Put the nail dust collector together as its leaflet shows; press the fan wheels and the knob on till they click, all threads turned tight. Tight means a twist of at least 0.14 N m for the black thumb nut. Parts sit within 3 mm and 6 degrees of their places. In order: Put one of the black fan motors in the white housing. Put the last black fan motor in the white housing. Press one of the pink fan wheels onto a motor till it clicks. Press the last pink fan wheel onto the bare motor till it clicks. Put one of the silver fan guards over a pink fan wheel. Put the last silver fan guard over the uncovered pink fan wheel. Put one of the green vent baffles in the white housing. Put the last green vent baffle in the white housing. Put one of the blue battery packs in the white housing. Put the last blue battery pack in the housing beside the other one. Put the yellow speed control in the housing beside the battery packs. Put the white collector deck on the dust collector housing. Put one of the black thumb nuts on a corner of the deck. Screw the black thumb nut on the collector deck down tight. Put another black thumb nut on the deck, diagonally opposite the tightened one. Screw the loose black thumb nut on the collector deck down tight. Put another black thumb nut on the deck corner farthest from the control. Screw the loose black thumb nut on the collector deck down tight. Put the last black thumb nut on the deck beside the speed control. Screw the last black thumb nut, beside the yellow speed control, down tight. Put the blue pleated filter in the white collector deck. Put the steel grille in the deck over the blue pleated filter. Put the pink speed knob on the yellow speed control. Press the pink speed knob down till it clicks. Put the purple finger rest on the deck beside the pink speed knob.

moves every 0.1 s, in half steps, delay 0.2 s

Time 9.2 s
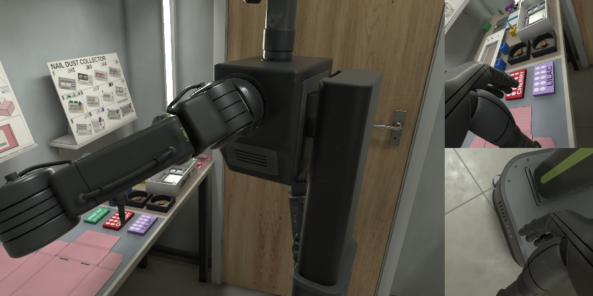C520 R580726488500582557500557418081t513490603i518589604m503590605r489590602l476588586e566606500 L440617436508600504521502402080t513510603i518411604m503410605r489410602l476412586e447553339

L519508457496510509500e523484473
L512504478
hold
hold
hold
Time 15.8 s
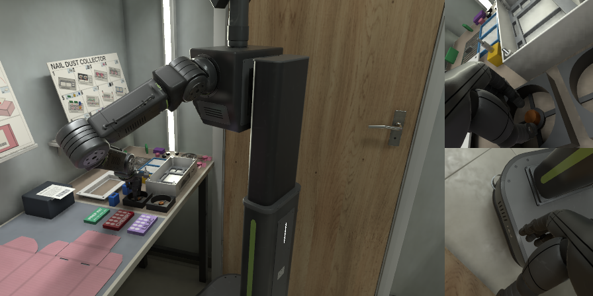C520 R569726564508582556489557419081t513490603i518589604m503590605r489590602l476588586e557606577 L426649521500600500498500400013t513479604i513443606m505463563r492466556l482467550e422565435

L502504500
hold
hold
hold
Lt500497500i500503500
Lt500495500i500506500
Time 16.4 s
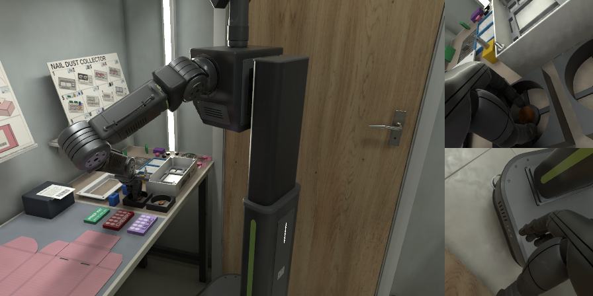C520 R569726564508582556489557419081t513490603i518589604m503590605r489590602l476588586e557606577 L426651521500600500498500400014t513479604i513443606m505463563r492466556l482467550e422566436

Lt500495500
Lt500496500i500506500
Lt500500499i500504500
Lt500495499i501506498m500500499r500500499l500500499
Lt501491497i502510496m500500497r500500497l501500498
Lt501490498
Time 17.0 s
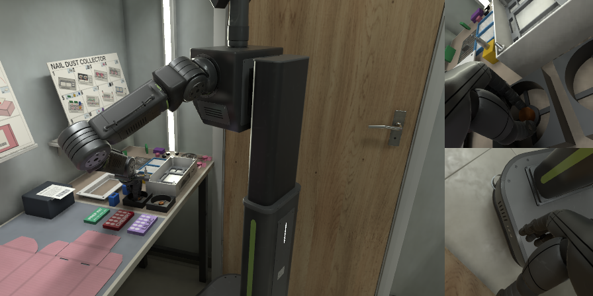C520 R569726564508582556489557419081t513490603i518589604m503590605r489590602l476588586e557606577 L426651521500600500498500400008t513477604i513447606m505463562r492466556l482467550e422566436

Lt501489497m500500497l501500498
Lm500500497r500500498l501500498
Lt501490498r500500498
Lt501491498m500500497r500500498l500500498
hold
Lm500500497r500500498l500500498
hold
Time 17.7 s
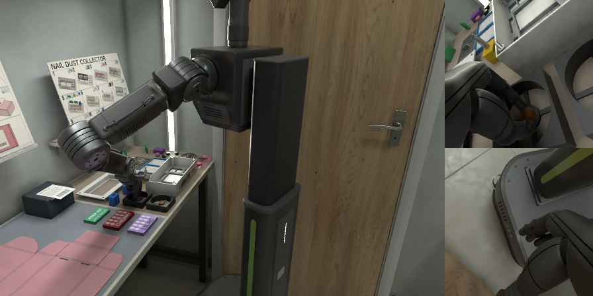C520 R569726564508582556489557419081t513490603i518589604m503590605r489590602l476588586e557606577 L426651521500600500498500400007t513475604i513448605m506463556r492466551l482467546e422566436

L500488500
L500468500m500499498r500499498l500499498
L502440500
L503412503498498500500
L512398517
L525394539497498497500t501490498r499499499l500499500
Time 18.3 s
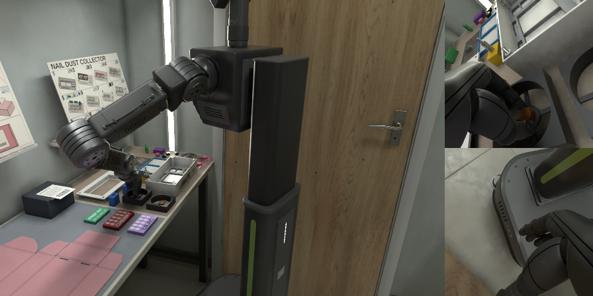C520 R569726564508582556489557419081t513490603i518589604m503590605r489590602l476588586e557606577 L426645521500600500498500400007t513475604i513448605m506462553r492466548l482466543e421562433

L542416564497498497500
L555446586497498497500e480544565
L563476602497498497500e483570593
L569498610497498497500e489580611
L571510613497498497500
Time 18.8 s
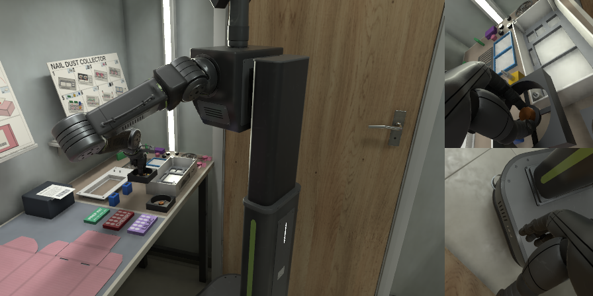C520 R569726564508582556489557419081t513490603i518589604m503590605r489590602l476588586e557606577 L433628532501600498500498400007t513475605i513448605m506462553r491465547l482465543e418565441

L571516613496498499500
L570522608496498499500
L565534601496498499500
L555546584498498500500
L542558562498498500500
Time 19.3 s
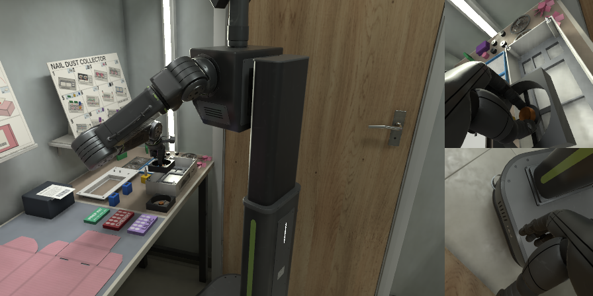C520 R569726564508582556489557418081t513490603i518589604m503590605r489590602l476588586e557606577 L446631555503600494501494400007t513475605i513448605m506462553r491465547l482465543e420582466

L527560540500498500500
L516556520
L509540506
L502522500
L500508498
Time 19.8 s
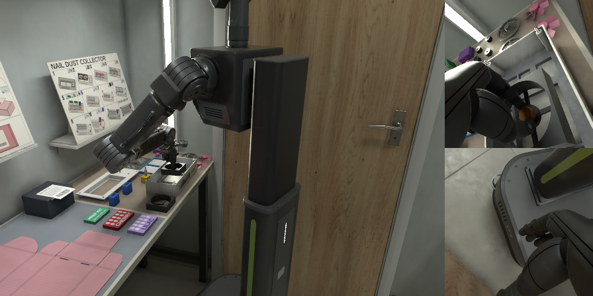C520 R569726564508582556489557418081t513490603i518589604m503590605r489590602l476588586e557606577 L453642566504600492503492400007t513475605i513448605m506462553r491465547l482465543e426589476

hold
hold
hold
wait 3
L501500496
hold
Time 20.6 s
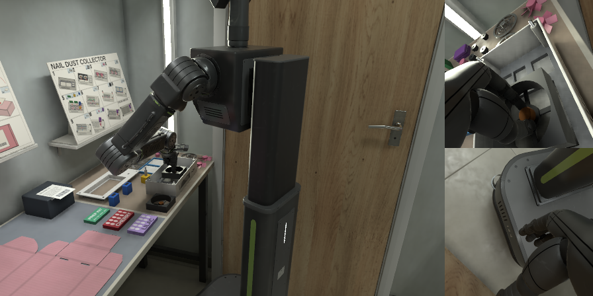C520 R569726564508582556489557418081t513490603i518589604m503590605r489590602l476588586e557606577 L453644566504600493503493400007t513475605i513448605m506462553r491465547l482465543e426589476

hold
L500498498
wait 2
L500500500
L500506500498500500500
L502510500t502490497i501509498r500499499
L502512499498502501500
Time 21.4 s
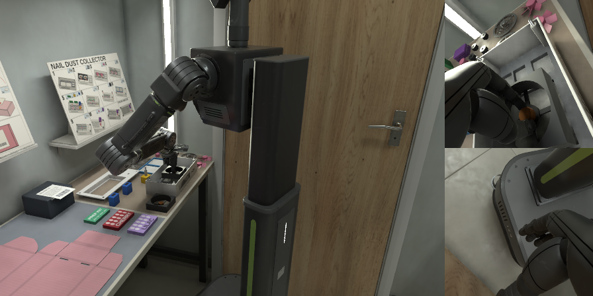C520 R569726564508582556489557419081t513490603i518589604m503590605r489590602l476588586e557606577 L453645566504600493503493400007t513475605i513448605m506462553r491465547l482465543e426589476

L502514499
L502512499
L500510502
L497506505
L496504507502500500500
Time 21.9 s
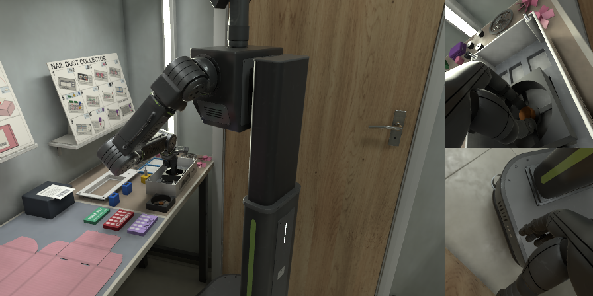C520 R569726564508582556489557419081t513490603i518589604m503590605r489590602l476588586e557606577 L453647566503600492502492400007t514475605i513448606m506462553r491464547l482465543e427590477

L497506503505500503500
L500508498507500504500
L501512494509500506500
L500498500498500500500t499489497i501507498
L500498500
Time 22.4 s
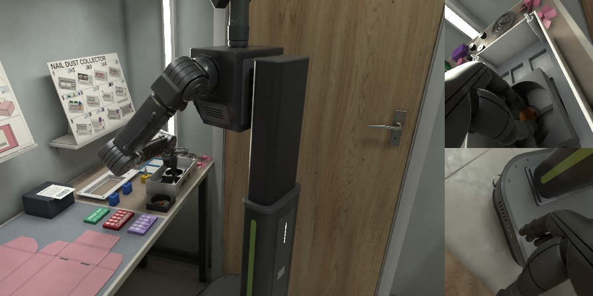C520 R569726564508582556489557419081t513490603i518589604m503590605r489590602l476588586e557606577 L453648567501600496502496400008t514476605i513449605m506462553r491464547l482465543e428591476

hold
hold
hold
hold
L501494496498500500500
L503488495
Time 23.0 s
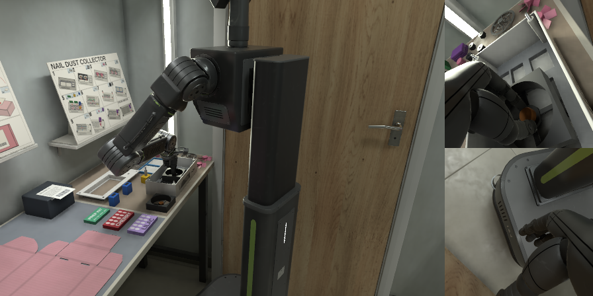C520 R569726564508582556489557419081t513490603i518589604m503590605r489590602l476588586e557606577 L453648567502600494502494400008t513475605i513448606m506462553r491464547l482465543e427590477

L504482493496500499500
L504482493
L503486495
hold
hold
